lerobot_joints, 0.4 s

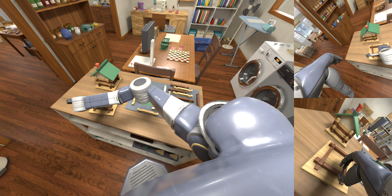R joints -14 75 -94 47 41 -85 105, 594 54 67, 5 -3 -100, 81 -58 5, 23, tips 15 28 124, 24 66 125, 6 66 125, -10 42 64, -21 39 59. L joints 61 94 -41 97 78 -107 30, 465 307 427, 0 0 -100, -100 0 0, 96, tips 15 12 123, 21 -106 124, 4 -106 125, -13 -107 122, -28 -104 102. Torso joints 632. Base. Head -28 51. Camera 101 -33 647, 55 -30 -78, -47 -88 0
{"right_j1.pos": -14.2, "right_j2.pos": 74.6, "right_j3.pos": -93.8, "right_j4.pos": 47.4, "right_j5.pos": 41.1, "right_j6.pos": -85.2, "right_j7.pos": 105.4, "right_grip.pos": 24, "right_thumb_x.pos": 14.6, "right_thumb_y.pos": 28.1, "right_thumb_z.pos": 124.4, "right_index_x.pos": 23.8, "right_index_y.pos": 65.8, "right_index_z.pos": 125.3, "right_middle_x.pos": 6.5, "right_middle_y.pos": 65.8, "right_middle_z.pos": 125.5, "right_ring_x.pos": -9.8, "right_ring_y.pos": 41.5, "right_ring_z.pos": 64.2, "right_little_x.pos": -21.2, "right_little_y.pos": 38.7, "right_little_z.pos": 58.7, "left_j1.pos": 60.9, "left_j2.pos": 94.0, "left_j3.pos": -41.1, "left_j4.pos": 97.5, "left_j5.pos": 77.9, "left_j6.pos": -107.3, "left_j7.pos": 29.9, "left_grip.pos": 100, "left_thumb_x.pos": 15.1, "left_thumb_y.pos": 12.0, "left_thumb_z.pos": 123.1, "left_index_x.pos": 21.1, "left_index_y.pos": -105.7, "left_index_z.pos": 124.2, "left_middle_x.pos": 4.0, "left_middle_y.pos": -106.2, "left_middle_z.pos": 125.3, "left_ring_x.pos": -12.5, "left_ring_y.pos": -106.9, "left_ring_z.pos": 121.6, "left_little_x.pos": -28.1, "left_little_y.pos": -104.4, "left_little_z.pos": 102.2, "t1.pos": 632.2, "forward.pos": 0.0, "left.pos": 0.0, "turn_left.pos": 0.0, "pan.pos": -28.2, "tilt.pos": 51.3}

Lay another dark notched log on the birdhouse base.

{"right_j1.pos": 0.0, "right_j2.pos": 80.1, "right_j3.pos": -94.0, "right_j4.pos": 67.4, "right_j5.pos": 42.7, "right_j6.pos": -90.4, "right_j7.pos": 102.8, "right_grip.pos": 24, "right_thumb_x.pos": 14.8, "right_thumb_y.pos": 27.9, "right_thumb_z.pos": 124.5, "right_index_x.pos": 23.8, "right_index_y.pos": 65.4, "right_index_z.pos": 125.3, "right_middle_x.pos": 6.4, "right_middle_y.pos": 65.2, "right_middle_z.pos": 125.4, "right_ring_x.pos": -9.8, "right_ring_y.pos": 40.3, "right_ring_z.pos": 65.7, "right_little_x.pos": -21.2, "right_little_y.pos": 38.7, "right_little_z.pos": 59.5, "left_j1.pos": 60.7, "left_j2.pos": 94.3, "left_j3.pos": -41.0, "left_j4.pos": 97.2, "left_j5.pos": 78.0, "left_j6.pos": -107.5, "left_j7.pos": 30.0, "left_grip.pos": 100, "left_thumb_x.pos": 15.1, "left_thumb_y.pos": 12.0, "left_thumb_z.pos": 123.1, "left_index_x.pos": 21.1, "left_index_y.pos": -105.7, "left_index_z.pos": 124.2, "left_middle_x.pos": 4.0, "left_middle_y.pos": -106.2, "left_middle_z.pos": 125.3, "left_ring_x.pos": -12.5, "left_ring_y.pos": -106.9, "left_ring_z.pos": 121.6, "left_little_x.pos": -28.1, "left_little_y.pos": -104.4, "left_little_z.pos": 102.2, "t1.pos": 630.5, "forward.pos": -0.1, "left.pos": 0.1, "turn_left.pos": 0.0, "pan.pos": -28.1, "tilt.pos": 51.2}
